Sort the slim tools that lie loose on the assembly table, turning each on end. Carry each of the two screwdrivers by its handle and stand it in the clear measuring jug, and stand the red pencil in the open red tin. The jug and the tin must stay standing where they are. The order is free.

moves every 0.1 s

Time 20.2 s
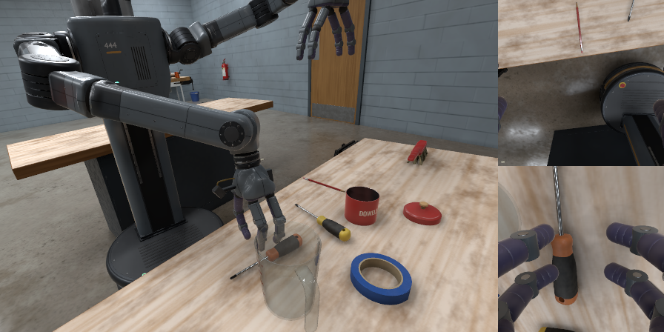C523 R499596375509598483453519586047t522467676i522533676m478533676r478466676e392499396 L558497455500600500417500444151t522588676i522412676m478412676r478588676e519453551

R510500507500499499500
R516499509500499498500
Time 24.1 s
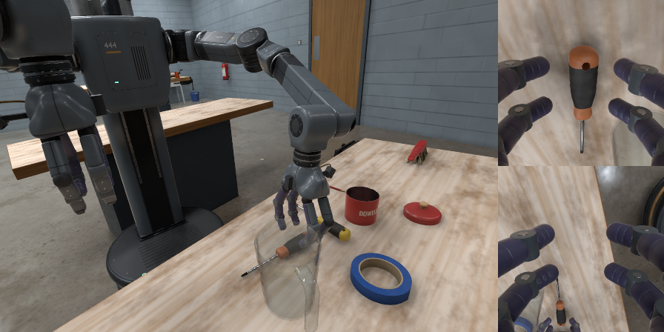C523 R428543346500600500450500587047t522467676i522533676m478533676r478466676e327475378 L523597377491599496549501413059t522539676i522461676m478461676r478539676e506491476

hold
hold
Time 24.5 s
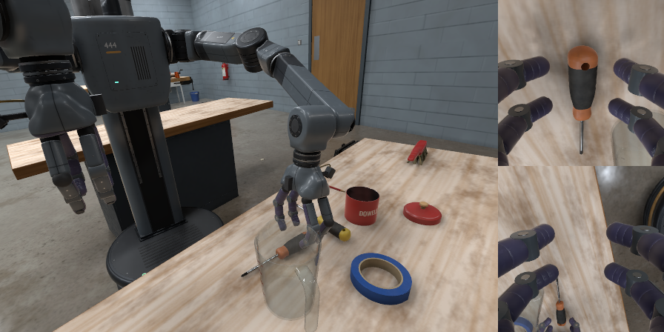C523 R428543346500600500450500587047t522467676i522533676m478533676r478466676e327475378 L523597377491599495549500413058t522539676i522461676m478461676r478539676e506491476

L501516499t500497500i500503500m500503500r500497500
R500500500 L501514500t500492500i500508500m500508500r500492500
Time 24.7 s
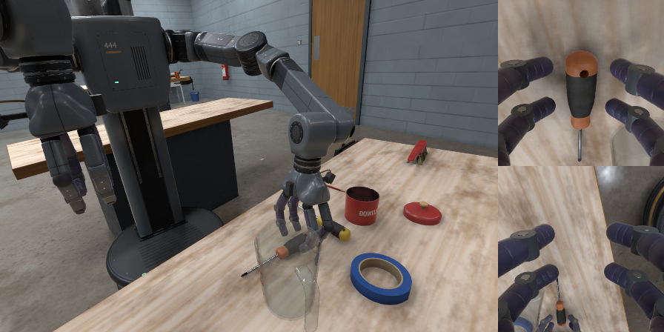C523 R428543346500600500450500587047t522467676i522533676m478533676r478466676e327475378 L524601377491599494550500413051t522536676i522465675m478465675r478535675e505494475

L500509500t500489501i500511501m500511501r500489501
L500505500t500488500i500511500m500511500r500489500
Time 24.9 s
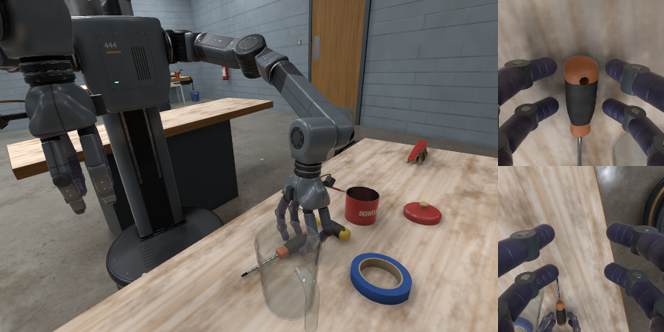C523 R428543346500600500450500587047t522467676i522533676m478533676r478466676e327475378 L524603377491599494550500413040t522529676i522470676m478470676r478530676e504496475

Lt500488500i500512500m500512500r500488500
Li500509500m500509500r500491500
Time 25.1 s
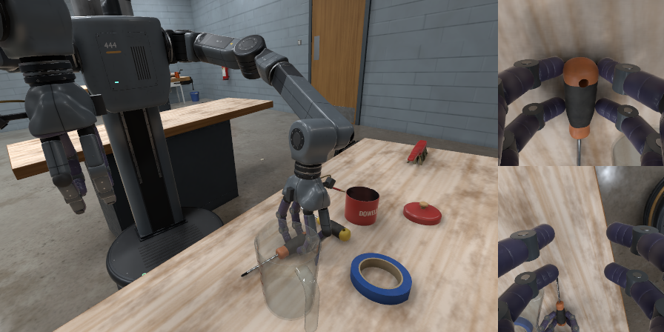C523 R428543346500600500450500587047t522467676i522533676m478533676r478466676e327475378 L524604377491599494550500413026t522522676i522477676m478476676r478524676e504496475

L499500500t500496498i500507498m500508498r500492498
Lt500490495i500516493m500518492r500482492
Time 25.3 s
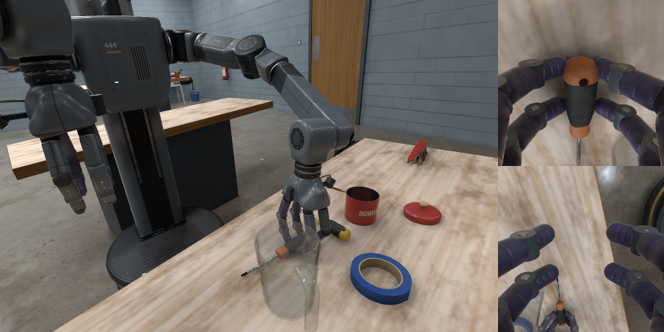C523 R428543346500600500450500587047t522467676i522533676m478533676r478466676e327475378 L524603377491599494550499413022t522520676i522478677m478476677r478524677e504496475

L500499500t500483491i500526487m500528486r500472486
L500489500m500527487r500472487
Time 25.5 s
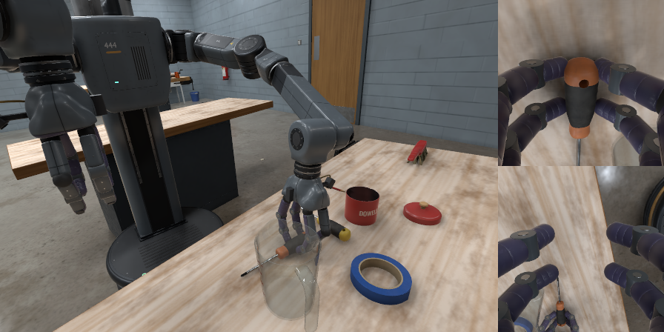C523 R428543346500600500450500587047t522467676i522533676m478533676r478466676e327475378 L524604377491599494550500413019t522519675i522480675m478477676r478523675e504496475

L500475500501500500500t500485493i500524489m500527488r500473488
L500460500502502497500r500474489e507471501
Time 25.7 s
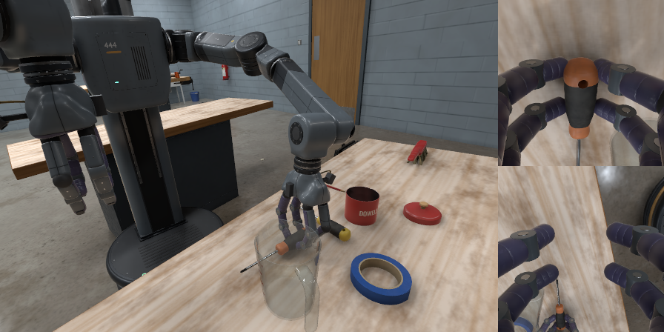C523 R428543346500600500450500587047t522467676i522533676m478533676r478466676e327475378 L524599377491599495550500413019t522518674i522480675m478477675r478522675e505492475

L499451500504506494500
L498448499506511488500e499463496
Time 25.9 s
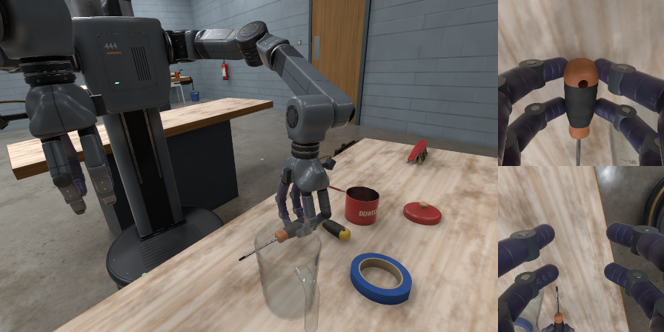C523 R428543346500600500450500587047t522467676i522533676m478533676r478466676e327475378 L524588377496600497546500411019t522518674i522480675m478477675r478522675e506484476

L497449498508516483500e494466492
L496452498509518480500e491467492
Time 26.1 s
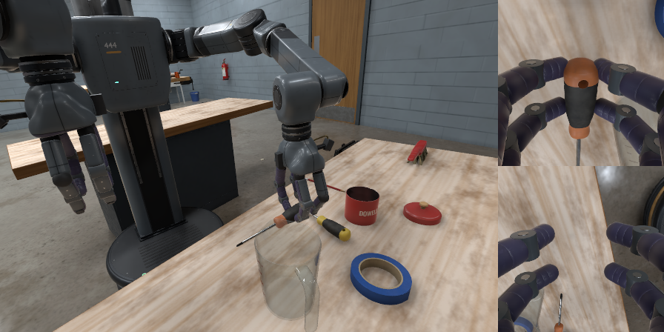C523 R428543346500600500450500587047t522467676i522533676m478533676r478466676e327475378 L524577377509600502535499406019t522518674i522480675m478477675r478522675e506476475

L496454498508519479500e491468493
L496455496506519478500e491468496
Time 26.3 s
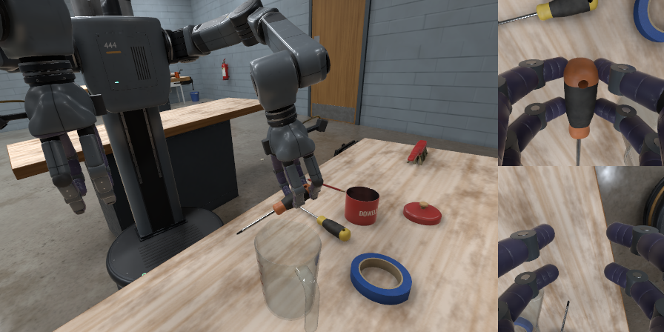C523 R428543346500600500450500587047t522467676i522533676m478533676r478466676e327475378 L524567376525597505521500402019t522518674i522480675m478477675r478522675e504469474

L495457495504519477500e492470498
L495458493502519477500
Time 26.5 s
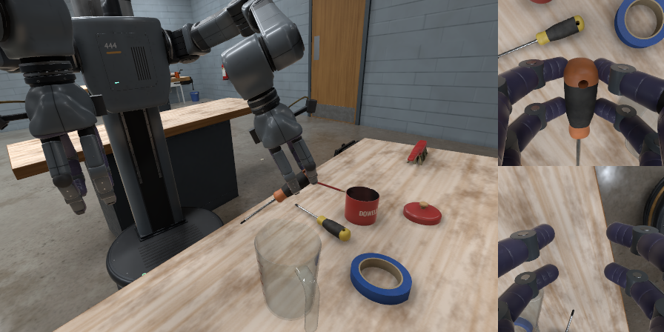C523 R428543346500600500450500587047t522467676i522533676m478533676r478466676e327475378 L523558375542591502507499400019t522518674i522480675m478477675r478522675e503462474

L495458490501518477500
L494460487500518477500e490476500
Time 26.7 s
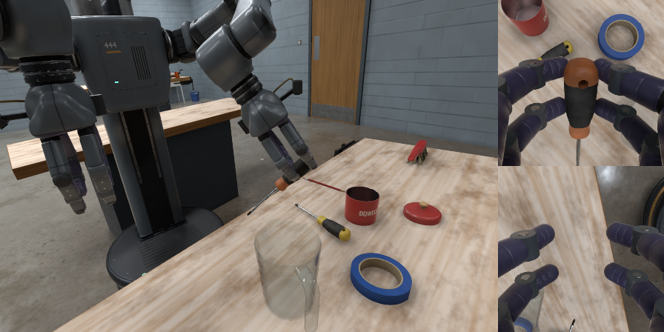C523 R428543346500600500450500587047t522467676i522533676m478533676r478466676e327475378 L523548373557582495493499400019t522518674i522480675m478477675r478522675e500455474

L493462483498519477500e492480501
L493466478495519478500
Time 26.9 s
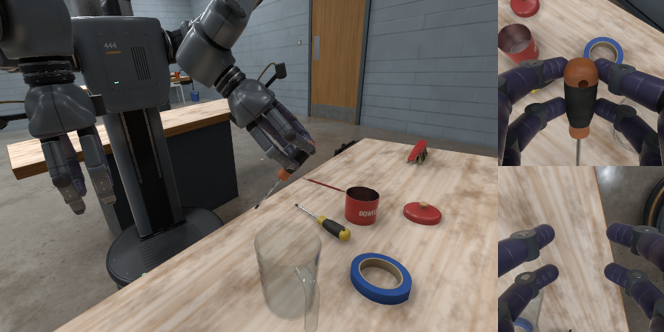C523 R428543346500600500450500587047t522467676i522533676m478533676r478466676e327475378 L522539369569571485478500402019t522518674i522480675m478477675r478522675e499451474

L492470474494518478500e489486496
L491476469492518478500e492496494
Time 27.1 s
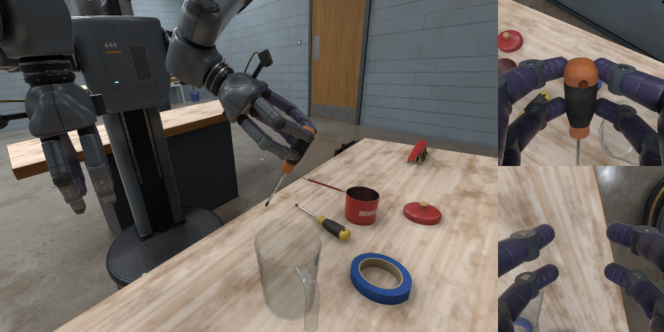C523 R428543346500600500450500587047t522467676i522533676m478533676r478466676e327475378 L520532363576558471465500406019t522518674i522480675m478477675r478522675e496447473

L490482463491518480500
L490489459492516484500
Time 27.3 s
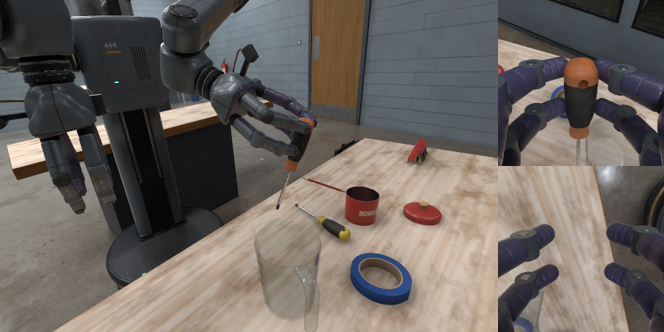C523 R428543346500600500450500587047t522467676i522533676m478533676r478466676e327475378 L518527354579544457452500412019t522518674i522480675m478477675r478522675e494447471

L490494458493512487500
L492497466495507492500
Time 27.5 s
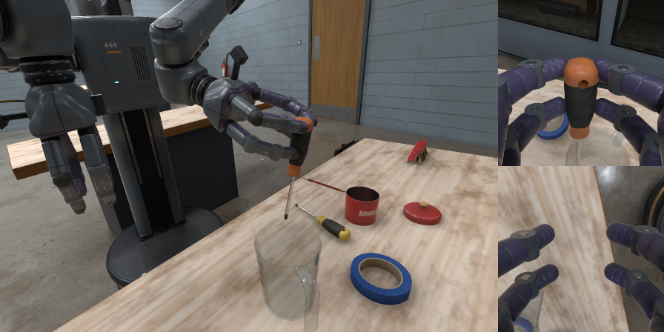C523 R428543346500600500450500587047t522467676i522533676m478533676r478466676e327475378 L516525345579533448444501417019t522518674i522480675m478477675r478522675e490449467

L494500476497504497500
L497500488
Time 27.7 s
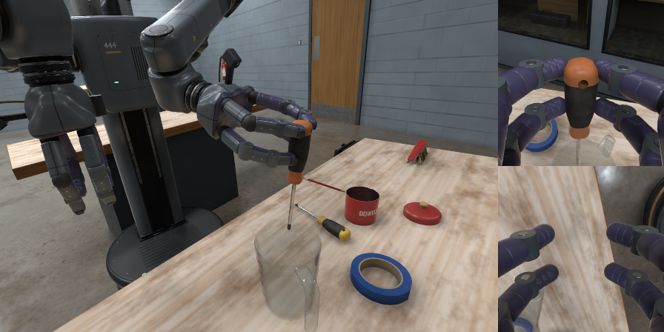C523 R428543346500600500450500587047t522467676i522533676m478533676r478466676e327475378 L515525339578530445442501418019t522518674i522480675m478477675r478522675e487451464

L499500497
L501500500500500500500
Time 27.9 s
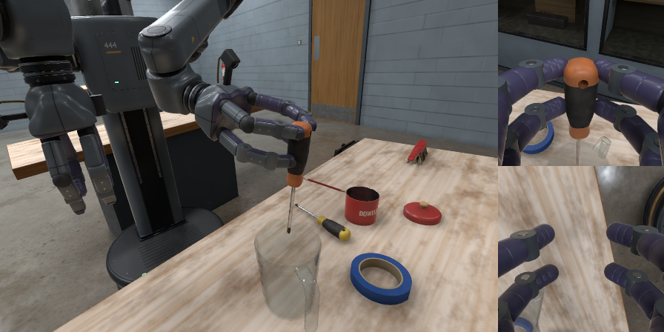C523 R428543346500600500450500587047t522467676i522533676m478533676r478466676e327475378 L514525338578530444442500419019t522518674i522480675m478477675r478522675e487451463

hold
hold
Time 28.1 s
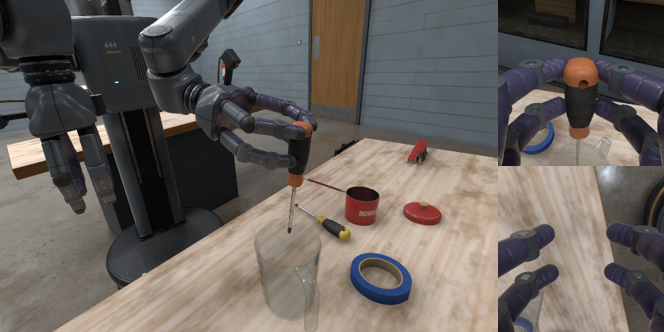C523 R428543346500600500450500587047t522467676i522533676m478533676r478466676e327475378 L515525338578530444442500419019t522518674i522480675m478477675r478522675e487451463

L500511501
L500524501
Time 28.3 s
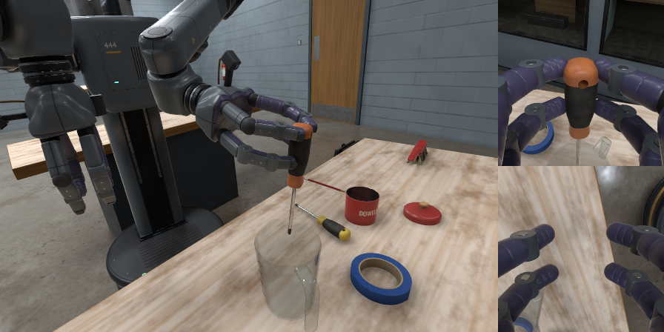C523 R428543346500600500450500587047t522467676i522533676m478533676r478466676e327475378 L515527338578530444442500419019t522518674i522480675m478477675r478522675e487452463

L499538500
L499546499t500486494m500528487
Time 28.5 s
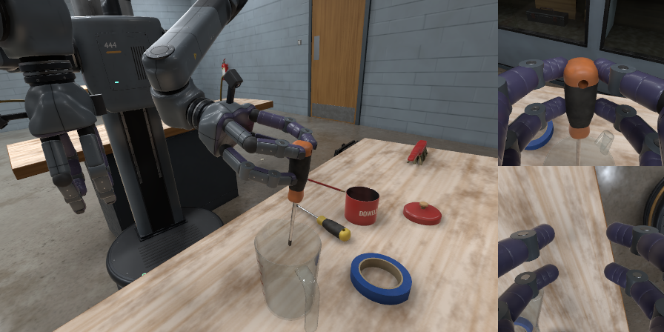C523 R428543346500600500450500587047t522467676i522533676m478533676r478466676e327475378 L515535338578530445442500419019t522518674i522480675m478477675r478522675e486457461

L499551499499501500500
L499550500
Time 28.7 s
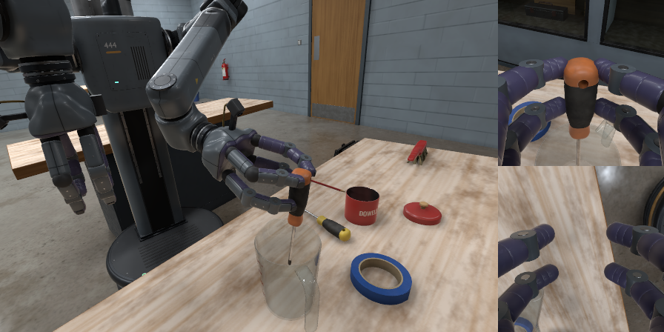C523 R428543346500600500450500587047t522467676i522533676m478533676r478466676e327475378 L514546338577530444442500419019t522518674i522480675m478478675r478522675e485464458

L499543501
L500534501
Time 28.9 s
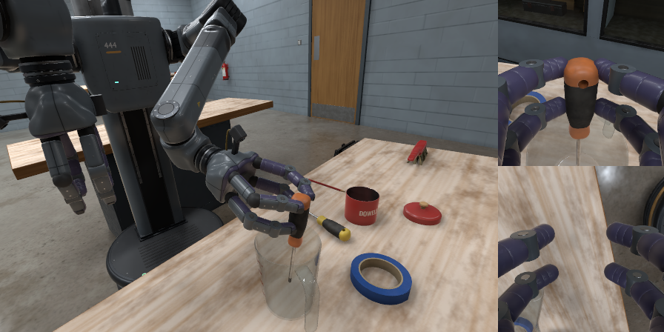C523 R428543346500600500450500587047t522467676i522533676m478533676r478466676e327475378 L514556338577529444441500419019t522518674i522480675m478478675r478522675e483471456

L500525501e492515493
L499517501e494509496
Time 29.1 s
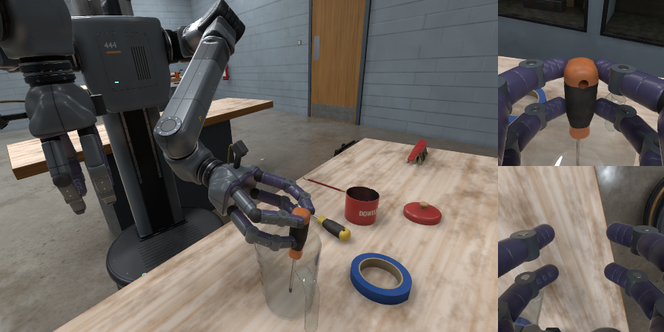C523 R428543346500600500450500587047t522467676i522533676m478533676r478466676e327475378 L514563338577529444441500419019t522518674i522480675m478478675r478522675e482474454

L499507500
hold
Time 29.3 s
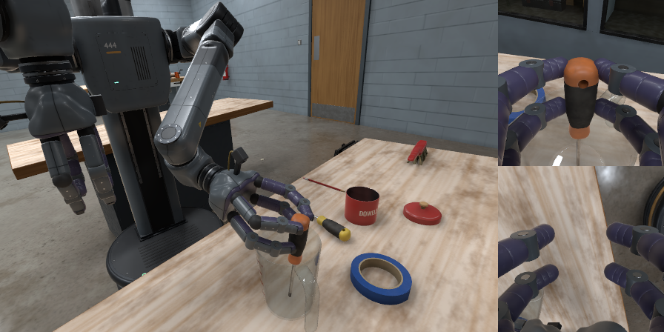C523 R428543346500600500450500587047t522467676i522533676m478533676r478466676e327475378 L514565338577529444441500419019t522518674i522480675m478478675r478522675e481476454

hold
hold
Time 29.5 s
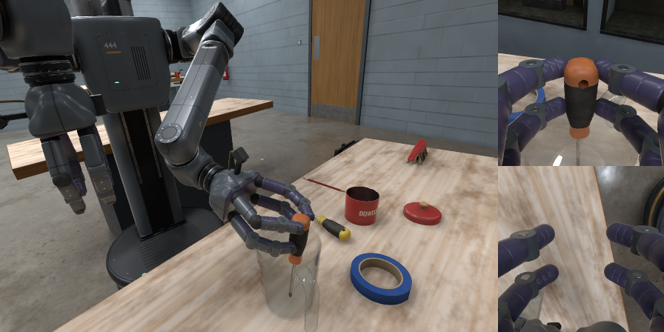C523 R428543346500600500450500587047t522467676i522533676m478533676r478466676e327475378 L514564338577529444441500419019t522518674i522480675m478478675r478522675e481476454

Lt500490496i500518492m500521491r500480492
Lt500497499i500506498m500508498r500493498
Lt500501500i500499500m500499500r500501500
Lt500502500i500498500m500498500r500502500
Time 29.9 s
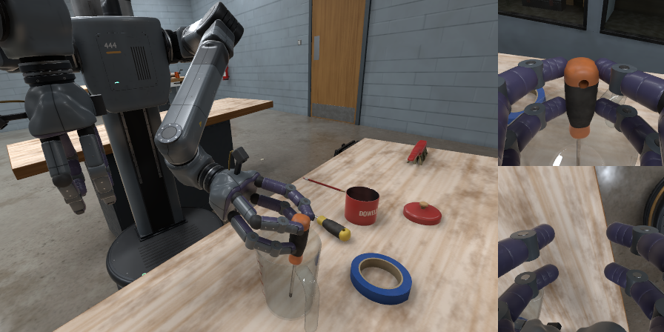C523 R428543346500600500450500587047t522467676i522533676m478533676r478466676e327475378 L514564338577529444441500419022t522520675i522478675m478476676r478524675e481476454

Lt500503500i500497500m500497500r500502500
Lt500504500i500496500m500496500r500503500
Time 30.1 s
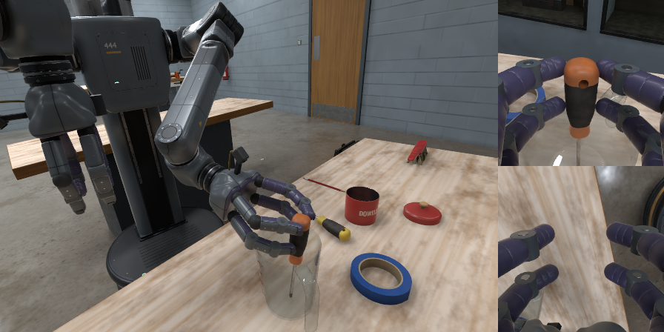C523 R428543346500600500450500587047t522467676i522533676m478533676r478466676e327475378 L514564338577529444441500419026t522522675i522477675m478474676r478526675e481476454

Lt500508500i500492500m500493500r500507500
Lt500508501i500493501m500495500r500505500
